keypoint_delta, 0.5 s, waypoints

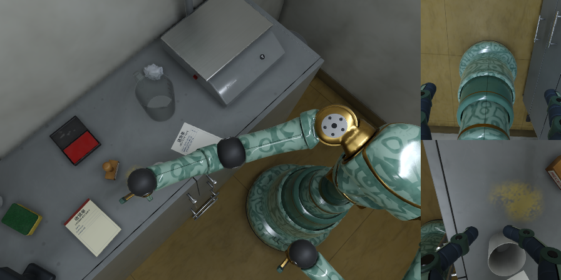R -191 908 135, -19 98 3, -64 -15 75, 20, tips 0 -16 97, 0 15 96. L 230 989 -33, 0 100 0, -69 0 72, 83, tips 0 50 96, 0 -49 97. Camera 1015, 0 95 30, 100 0 0

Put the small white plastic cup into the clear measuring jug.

R493526617555487443541512442t500500500i500500500 L500500500500500500500501500
